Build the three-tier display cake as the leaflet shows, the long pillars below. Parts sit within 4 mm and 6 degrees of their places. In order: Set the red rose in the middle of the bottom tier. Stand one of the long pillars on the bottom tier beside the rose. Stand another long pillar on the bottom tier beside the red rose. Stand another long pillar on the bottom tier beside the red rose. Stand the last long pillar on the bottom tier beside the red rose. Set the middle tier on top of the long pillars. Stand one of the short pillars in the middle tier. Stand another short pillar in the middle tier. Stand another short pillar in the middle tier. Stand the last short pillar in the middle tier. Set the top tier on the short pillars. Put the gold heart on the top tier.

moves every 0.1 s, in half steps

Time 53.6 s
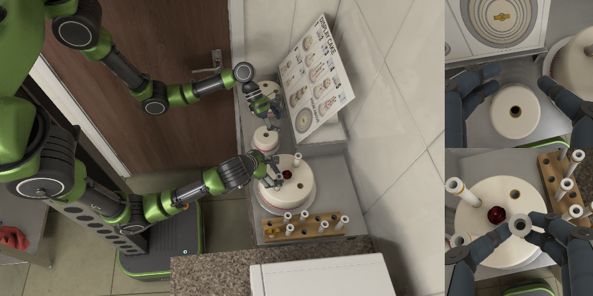C559 R528745367561579497493502400014t500484644i512518646m488513645e412725332 L536749426561578487479500402043t500531645i512471647m488470647e421721442

R496550500
hold
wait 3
Rt500506498i500492497m500498499
Rt500499500i500499500m500499500
Rt500498500i500501500m500502500
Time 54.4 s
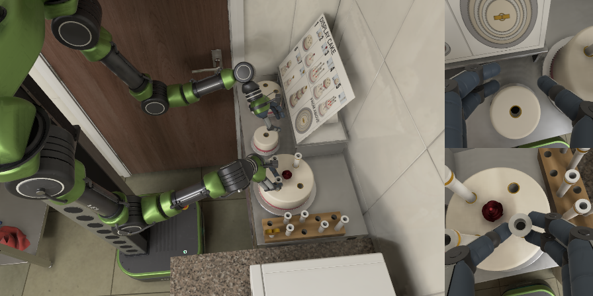C559 R528750367562579497493502400015t500484645i512518646m488513645e410725332 L536749426561578487479500402043t500531645i512471647m488470647e421721442

Rt500498500i500503500m500503500
Rt500497500i500504500m500504500
Rt500493500i500507500m500509501
Ri500505500m500509501
Rt500495501
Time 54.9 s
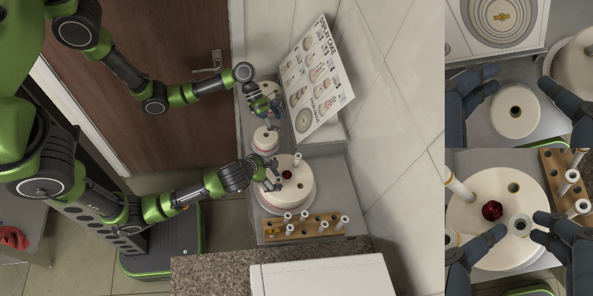C559 R528750367561579497493502400030t500477645i512525647m488521646e410725332 L536749426561578487479500402043t500531645i512471647m488470647e421721442

hold
Rt500498500m500502500
R498484500t500499500
R498458500
R517444487
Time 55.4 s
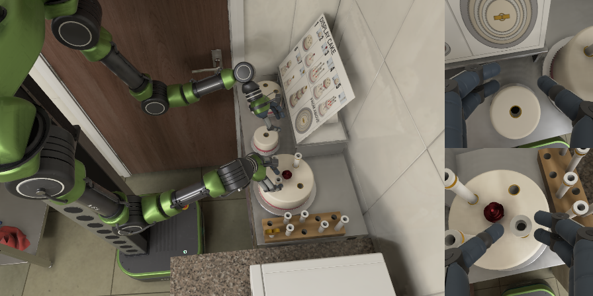C559 R528747367562579497493502400035t500474645i512526647m488525646e410725332 L536749426561578487479500402043t500531645i512471647m488470647e421721442

R546448466500502498500
R579470444500504500500
R602490427498506500500
R614504418498506500500
R618510414498506498500
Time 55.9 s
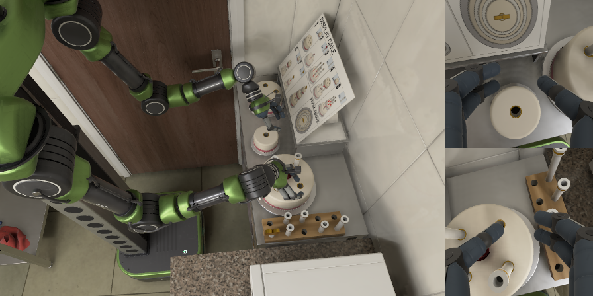C559 R545743356561579495490501401035t500474645i512526647m488525646e424722332 L536749427561578487479500402043t500531645i512471647m488470647e421721442

R618510414498506498500
R618510414498506498500
R616510416498506498500
R616512416498506498500
R602516427500506498500
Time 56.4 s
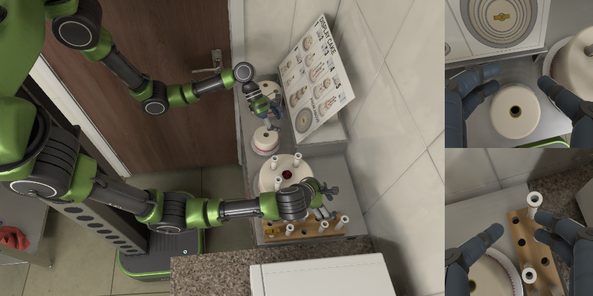C559 R570746339562578491486500401035t500474645i512526647m488525646e444714328 L536749426561578487479500402043t500531645i512471647m488470647e421721442

R579522442
R550522462500504500500
hold
hold
hold
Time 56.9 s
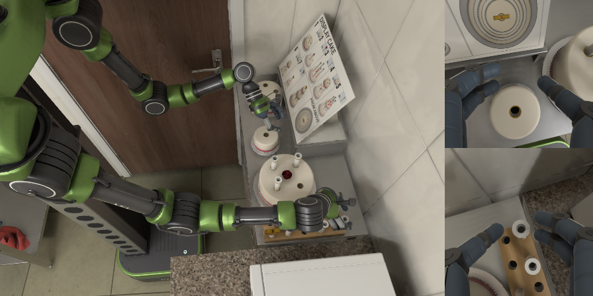C559 R578749333562578490484500401035t500474645i512526647m488525646e454708326 L536749426561578487479500402043t500531645i512471647m488470647e421721442

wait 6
R498498502
hold
hold
hold
R498514500
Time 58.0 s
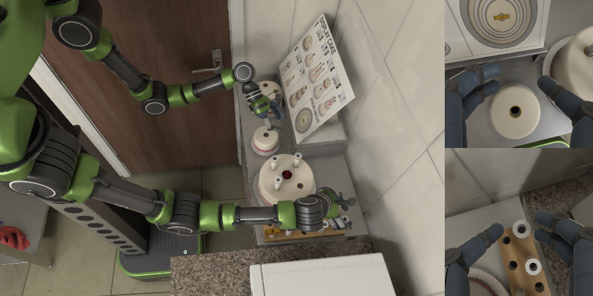C559 R579749333562578490484500401035t500474645i512526647m488525646e454707326 L536749426561578487479500402043t500531645i512471647m488470647e421721442

R498530500
R496542500
R496544500
R496532500
hold
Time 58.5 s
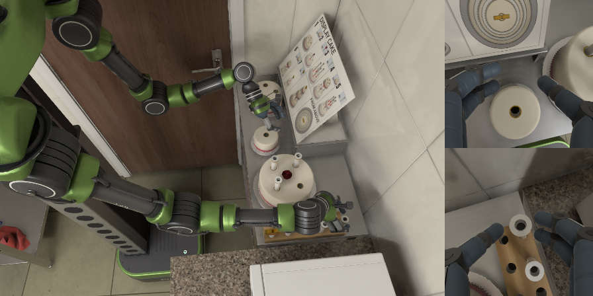C559 R579757333562578490484500401035t500474645i512526647m488525646e455707326 L536749426561578487479500402043t500531645i512471647m488470647e421721442

hold
Rt500504500i500496500m500496500
Rt500512500i500488500m500489500
Rt500512500i500488500m500489500
hold
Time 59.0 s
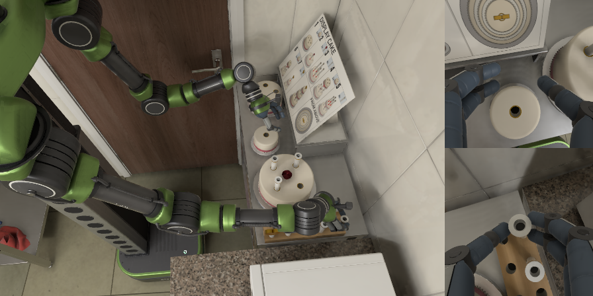C559 R578757333562578490484500401018t500482646i512518647m488516647e454707326 L536749426561578487479500402043t500531645i512471647m488470647e421721442

Rt500505498i500496498m500497499
Rt500512494i500490495m500493497
R498494500t500514493i500488495m500492496
R498472500t500514494i500486495m500490496
R498446500i500485495
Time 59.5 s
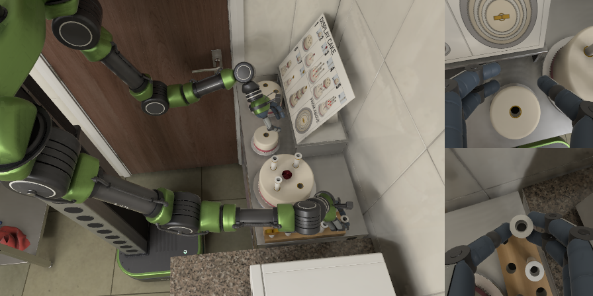C559 R579755333562578490484500401014t500485644i512518647m488515646e454707326 L536749426561578487479500402043t500531645i512471647m488470647e421721442

R496414502
R492392508500498500500
R475386529500494500500
R453396554500490500500
R432414577500486500500
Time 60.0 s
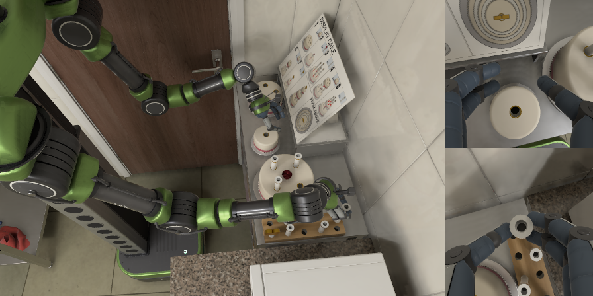C559 R574736338562578492487500401014t500485644i512518646m488515646e453709327 L536749426561578487479500402043t500531645i512471647m488470647e421721442

R419430592500482500500t500514494i500483494m500489496
R413450600500480500500t500516493i500482493m500488495
R409468606500480500500t500518492i500480493m500486495
R409488606500480500500
R413504602500480500500
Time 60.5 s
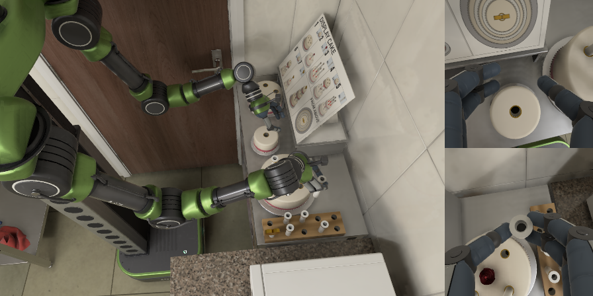C559 R557728358563578500501500400013t500485644i512517647m488514646e443715332 L536749426561578487479500402043t500531645i512471647m488470647e421721442

R430518583500484500500i500481492m500487495
R449528560500488500500t500516494i500483493m500489496
R468522532t500512496i500486495m500492497
R483514515
Rt500513495
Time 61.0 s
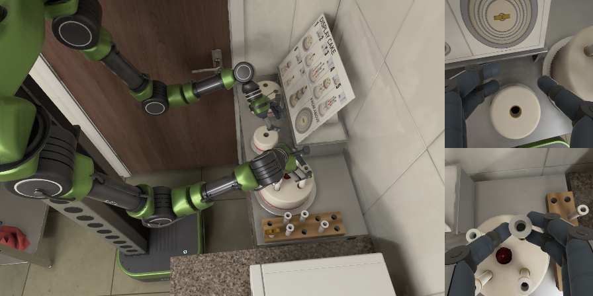C559 R549732368563578504507500400014t500484645i512517647m488514646e435718335 L536749427561578487479500402043t500531645i512471647m488470647e421721442

hold
R498498500
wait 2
R500500500502500502500
R500502500504500502500
R502504500504500504500
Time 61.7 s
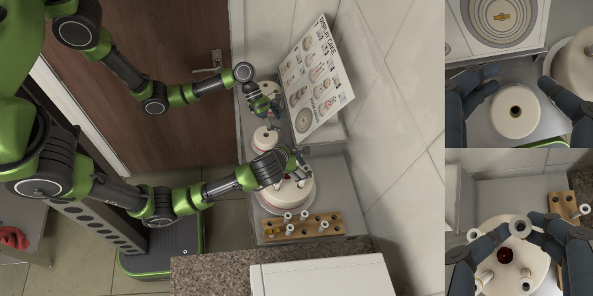C559 R549732368562578505507501400014t500484645i512517647m488514646e435718335 L536749426561578487479500402043t500531645i512471647m488470647e421721442

R500508500504500504500
R500516500504500502500
R498530500
R498552500
R498570500
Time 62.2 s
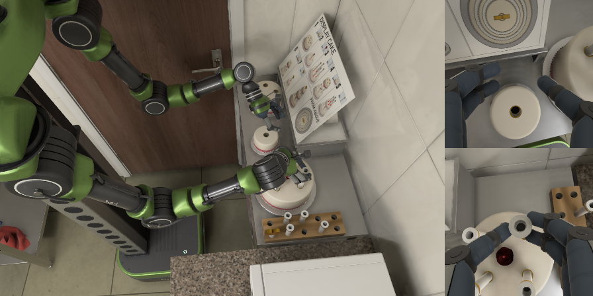C559 R549738368561579507507503400014t500484645i512517647m488514646e435719334 L536749426561578487479500402043t500531645i512471647m488470647e421721442

R498578500
R496572500
R496550500
hold
hold
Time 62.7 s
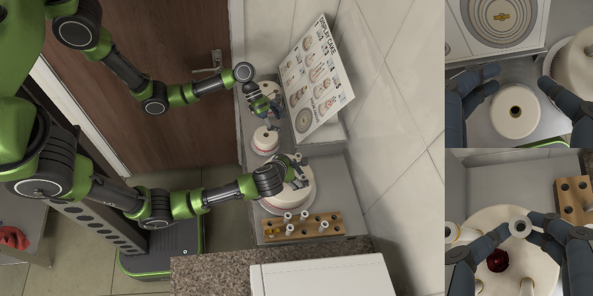C559 R549750368561579507507503400014t500484645i512517647m488514646e432720334 L536749426561578487479500402043t500531645i512471647m488470647e421721442

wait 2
Lt500501501i500499500m500499500
Lt500512502i500488501m500489501
Lt500533500i500464500m500464500
Ri500485494 Lt500553491i500444491m500449493
Lt500556481i500445483m500442480
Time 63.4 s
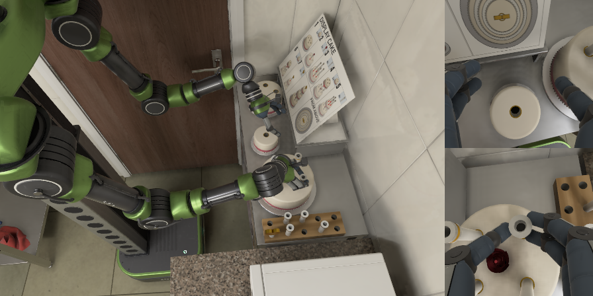C559 R549750368561579507507503400014t500484645i512517647m488514646e432720334 L536749426561578487479500402108t500563646i512437648m488438648e421721442

Lt500538482i500464483m500460481
Lt500521487i500480487
Lm500492494
hold
Rt500510496i500489496m500494498 Lt500499501i500501500m500501501
Rt500503499i500496499m500498500 Li500501500
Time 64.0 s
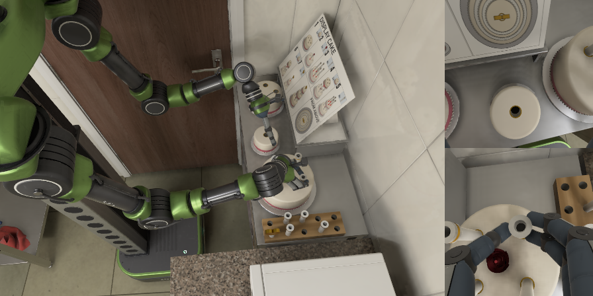C559 R549750368561579507507503400014t500484645i512517647m488514646e432720334 L536749426561578487479500402126t500603627i512400630m488398629e421721442

Rt500499500i500501500m500501500
Rt500498500i500502500m500502500 Li500498499
Rt500497500i500503500m500503500
Rt500496500i500504500m500504500
Rt500492500i500507500m500510500
